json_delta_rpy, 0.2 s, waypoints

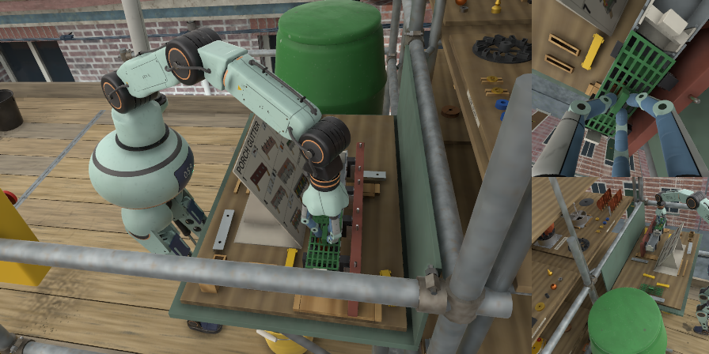R 571 -338 180, 0 0 -100, 100 0 0, 17, tips 0 -14 149, 14 11 147, -14 10 147. Base. Camera 622 -947 879, -21 73 -65, 98 18 -11

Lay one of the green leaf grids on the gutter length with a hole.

{"arm": {"position": {"x": -0.9, "y": 5.3, "z": 17.1}, "rotation": {"roll": -0.1, "pitch": 0.6, "yaw": 0.0}, "grip": 0.30, "thumb": {"thumb_x": 0.0, "thumb_y": -13.9, "thumb_z": -2.0}, "index": {"index_x": 10.4, "index_y": 3.6, "index_z": -0.2}, "middle": {"middle_x": -11.2, "middle_y": 4.5, "middle_z": -0.5}}, "base": {"forward": 0.2, "left": 0.0, "turn_left": 0.0}}
